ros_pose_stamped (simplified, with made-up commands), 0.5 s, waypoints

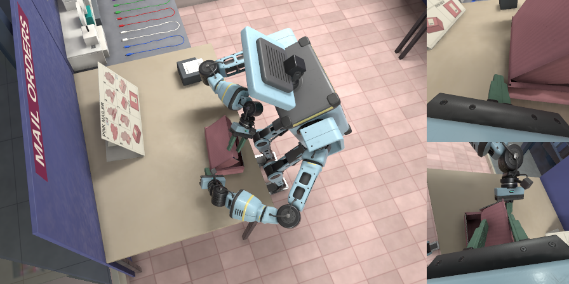R 391 119 184, 54 51 -67, 82 -12 56, 45. L 526 142 52, 3 -83 -56, -96 14 -26, 0. Base. Camera 712 719 1682, -14 -40 -91, -96 29 3
right_pose: {position: {x: 0.3908, y: 0.1193, z: 0.1838}, orientation: {x: 0.630, y: 0.663, z: 0.405, w: 0.023}}
right_gripper: {position: 0.0445}
left_pose: {position: {x: 0.5259, y: 0.1423, z: 0.0516}, orientation: {x: 0.532, y: -0.707, z: 0.384, w: 0.266}}
left_gripper: {position: 0.0000}
base: {forward: 0.0000, left: 0.0000, turn_left: 0.000}

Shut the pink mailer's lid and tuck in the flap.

right_pose: {position: {x: 0.3751, y: 0.1221, z: 0.1480}, orientation: {x: 0.607, y: 0.664, z: 0.432, w: 0.062}}
right_gripper: {position: 0.0412}
left_pose: {position: {x: 0.5254, y: 0.1444, z: 0.0508}, orientation: {x: 0.535, y: -0.704, z: 0.385, w: 0.264}}
base: {forward: 0.0001, left: 0.0001, turn_left: 0.000}
